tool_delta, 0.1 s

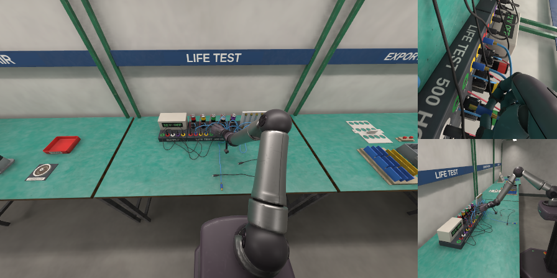R 58 690 732, 11 42 90, -98 -8 16, 1, tips 19 35 106, 18 57 108, 6 46 62, -10 43 55, -22 42 50. Base. Camera 783, 0 74 67, 100 0 0

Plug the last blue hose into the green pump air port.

R500500500500500500499t500509496i502490494m500500500r500500500l500500500 B500500500
